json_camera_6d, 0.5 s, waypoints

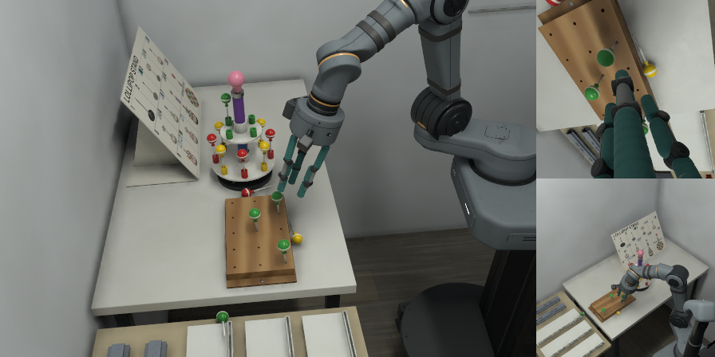R 53 14 1190, -27 78 56, 87 -5 48, 36. Base. Camera 906, -4 -77 -63
{"arm": {"position": [0.053, 0.014, 1.190], "rotation": [-0.403, -0.622, 0.671, 0.874, -0.047, 0.483], "gripper": 0.036}, "base": [0.000, 0.000, 0.000]}

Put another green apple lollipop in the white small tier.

{"arm": {"position": [0.032, 0.115, 1.090], "rotation": [-0.269, -0.832, 0.486, 0.962, -0.253, 0.101], "gripper": 0.036}, "base": [0.000, 0.000, 0.000]}
